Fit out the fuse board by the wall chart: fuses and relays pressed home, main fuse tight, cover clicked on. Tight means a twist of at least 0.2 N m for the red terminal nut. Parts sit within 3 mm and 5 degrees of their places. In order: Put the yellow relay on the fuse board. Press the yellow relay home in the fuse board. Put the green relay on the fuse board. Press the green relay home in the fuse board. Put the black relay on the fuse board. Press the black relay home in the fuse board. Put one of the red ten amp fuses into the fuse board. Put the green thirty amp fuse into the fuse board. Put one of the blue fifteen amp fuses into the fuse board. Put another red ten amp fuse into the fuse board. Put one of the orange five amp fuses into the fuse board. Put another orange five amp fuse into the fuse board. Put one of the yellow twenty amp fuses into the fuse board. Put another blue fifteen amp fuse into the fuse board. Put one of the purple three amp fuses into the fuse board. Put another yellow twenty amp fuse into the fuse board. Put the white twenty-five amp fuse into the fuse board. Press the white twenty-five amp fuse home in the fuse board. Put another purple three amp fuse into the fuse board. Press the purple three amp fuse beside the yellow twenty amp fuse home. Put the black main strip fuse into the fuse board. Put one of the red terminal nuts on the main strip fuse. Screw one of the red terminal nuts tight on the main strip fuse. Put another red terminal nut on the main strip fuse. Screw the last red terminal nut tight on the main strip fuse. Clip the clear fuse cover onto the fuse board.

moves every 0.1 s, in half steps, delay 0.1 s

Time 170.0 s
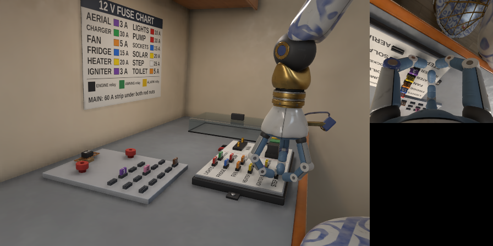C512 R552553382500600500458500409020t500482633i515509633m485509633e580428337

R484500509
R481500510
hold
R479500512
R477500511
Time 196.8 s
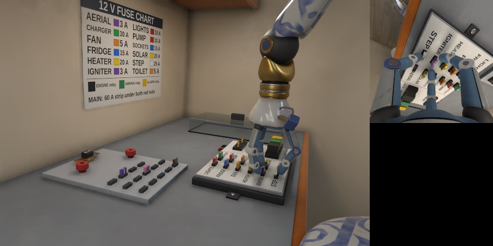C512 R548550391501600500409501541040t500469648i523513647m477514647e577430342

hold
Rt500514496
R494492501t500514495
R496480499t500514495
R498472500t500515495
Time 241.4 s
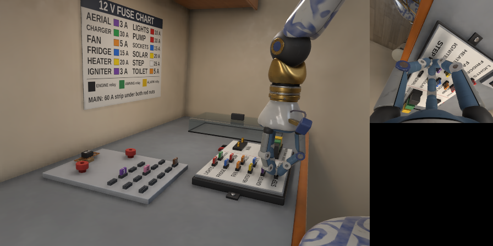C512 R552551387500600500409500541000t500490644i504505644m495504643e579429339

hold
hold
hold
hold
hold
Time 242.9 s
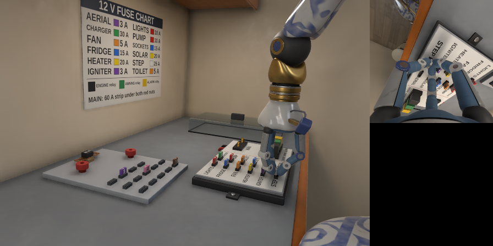C512 R552551387500600500409500541000t500490644i504505644m495504643e579429339

Rt500532474
hold
hold
R500488500
hold
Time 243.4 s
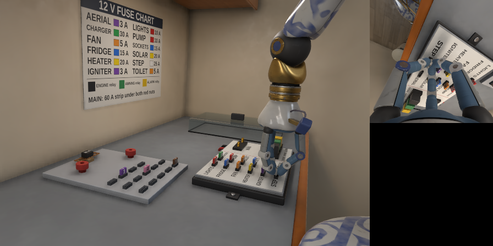C512 R552551387500600500409500541000t500490644i504505644m495504643e579429339

hold
hold
hold
hold
hold
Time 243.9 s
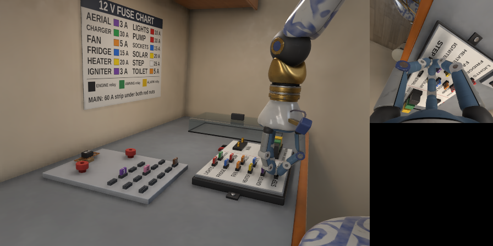C512 R552551387500600500409500541000t500490644i504505644m495504643e579429339

hold
hold
hold
hold
hold
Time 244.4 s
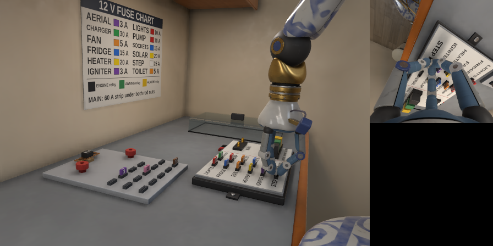C512 R552551387500600500409500541000t500490644i504505644m495504643e579429339

hold
hold
hold
hold
hold
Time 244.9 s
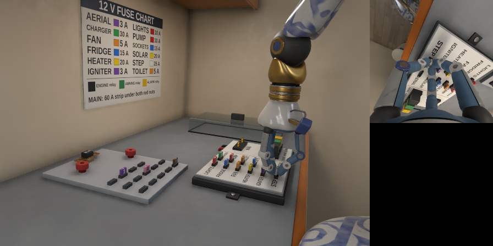C512 R552551387500600500409500541000t500490644i504505644m495504643e579429339

hold
hold
hold
hold
hold
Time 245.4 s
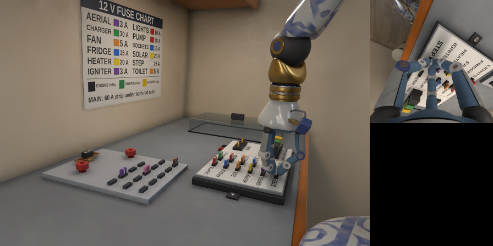C512 R552551387500600500409500541000t500490644i504505644m495504643e579429339

hold
hold
hold
hold
hold
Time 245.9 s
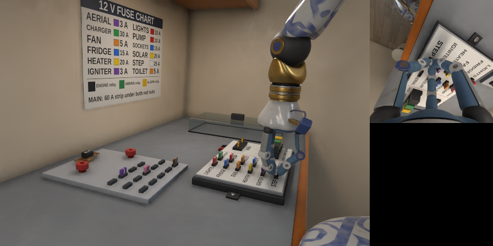C512 R552551387500600500409500541000t500490644i504505644m495504643e579429339

hold
hold
hold
hold
hold
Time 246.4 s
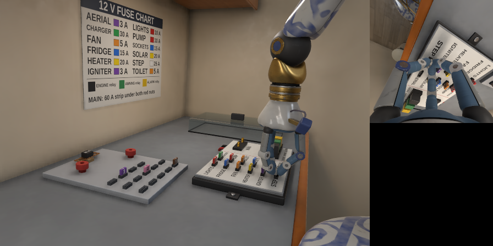C512 R552551387500600500409500541000t500490644i504505644m495504643e579429339

hold
hold
hold
hold
hold
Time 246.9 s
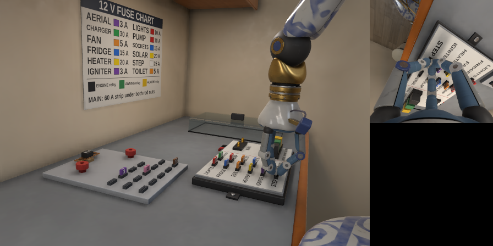C512 R552551387500600500409500541000t500490644i504505644m495504643e579429339

hold
hold
hold
hold
hold
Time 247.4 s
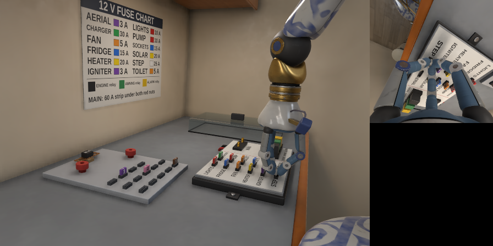C512 R552551387500600500409500541000t500490644i504505644m495504643e579429339

hold
hold
hold
hold
hold
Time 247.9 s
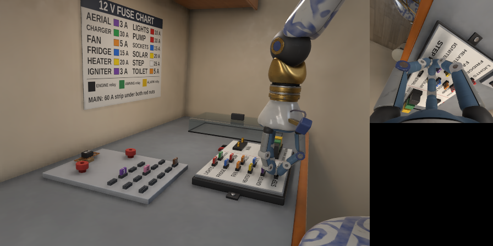C512 R552551387500600500409500541000t500490644i504505644m495504643e579429339

hold
hold
hold
hold
hold
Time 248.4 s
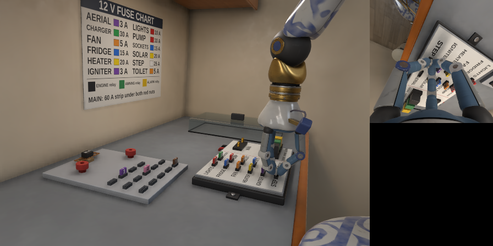C512 R552551387500600500409500541000t500490644i504505644m495504643e579429339

hold
hold
hold
hold
hold
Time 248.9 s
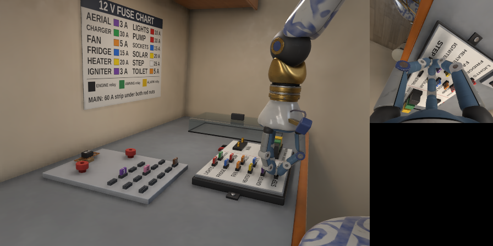C512 R552551387500600500409500541000t500490644i504505644m495504643e579429339

hold
hold
hold
hold
hold
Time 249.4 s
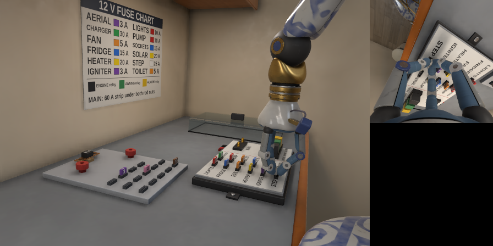C512 R552551387500600500409500541000t500490644i504505644m495504643e579429339

hold
hold
hold
hold
hold
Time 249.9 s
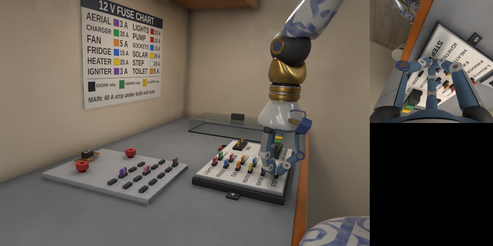C512 R552551387500600500409500541000t500490644i504505644m495504643e579429339

hold
hold
hold
hold
hold
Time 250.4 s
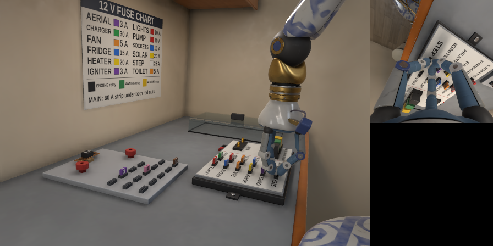C512 R552551387500600500409500541000t500490644i504505644m495504643e579429339

hold
hold
hold
hold
hold
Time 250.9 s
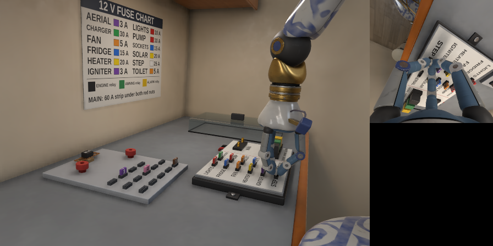C512 R552551387500600500409500541000t500490644i504505644m495504643e579429339

hold
hold
hold
hold
hold
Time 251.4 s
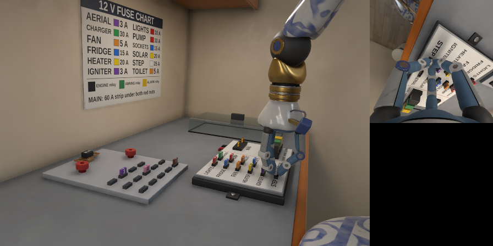C512 R552551387500600500409500541000t500490644i504505644m495504643e579429339

hold
hold
hold
hold
hold
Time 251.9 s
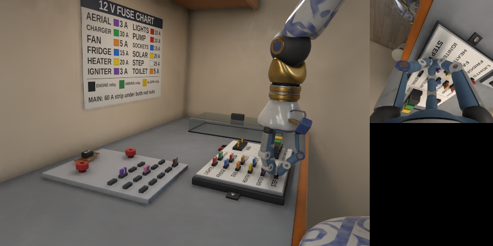C512 R552551387500600500409500541000t500490644i504505644m495504643e579429339

hold
hold
hold
hold
hold
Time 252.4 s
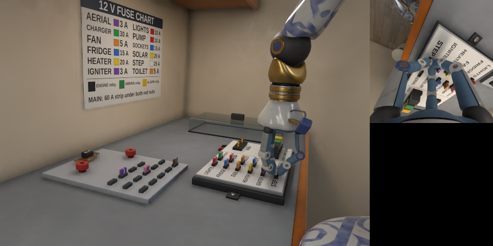C512 R552551387500600500409500541000t500490644i504505644m495504643e579429339

hold
hold
hold
hold
hold
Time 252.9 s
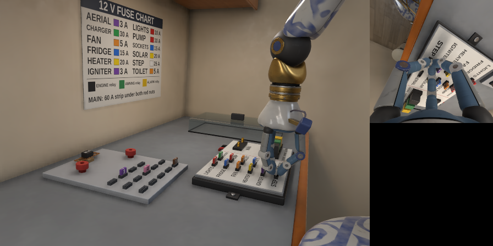C512 R552551387500600500409500541000t500490644i504505644m495504643e579429339

hold
hold
hold
hold
hold
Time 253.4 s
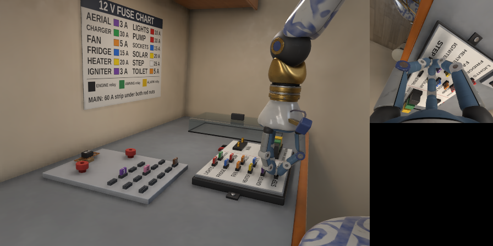C512 R552551387500600500409500541000t500490644i504505644m495504643e579429339

hold
hold
hold
hold
hold
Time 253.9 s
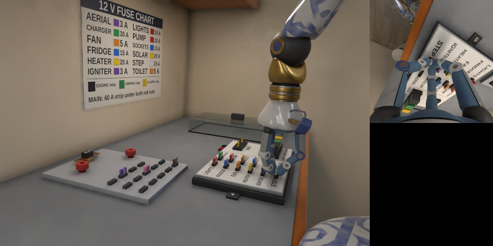C512 R552551387500600500409500541000t500490644i504505644m495504643e579429339

hold
hold
hold
hold
hold
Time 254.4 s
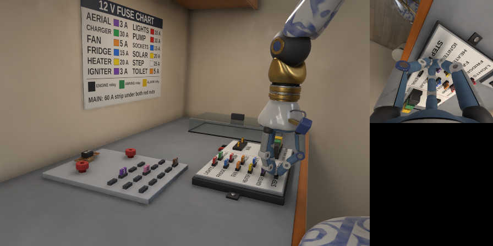C512 R552551387500600500409500541000t500490644i504505644m495504643e579429339

hold
hold
hold
hold
hold
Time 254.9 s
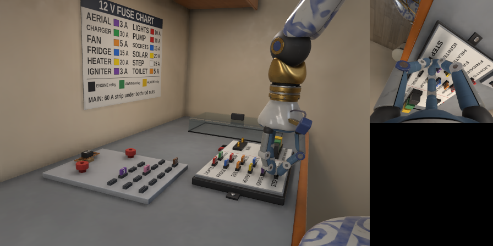C512 R552551387500600500409500541000t500490644i504505644m495504643e579429339

hold
hold
hold
R503488505
R504488509498500500500
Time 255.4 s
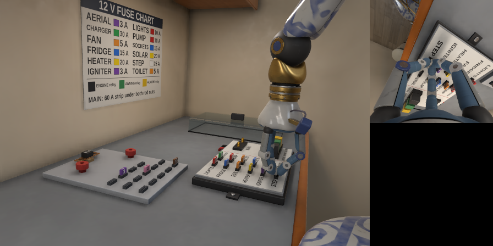C512 R552551387500600500409500541000t500490644i504505644m495504643e579429339

R504488509496500501500
R504488509
R504490509498500502500
R504490509498500502500
R504488509498500502500
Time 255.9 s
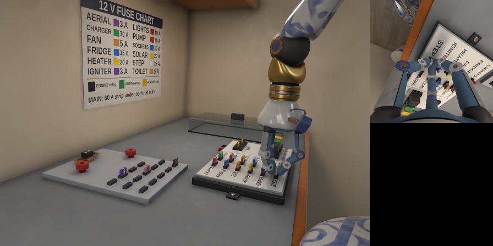C512 R552551388499600497409500541000t500490644i505504644m496504643e579429340

R504490509498500502500
R504490509498500502500
R506490509498500502500
R506490509498500502500
R506490509497500503500
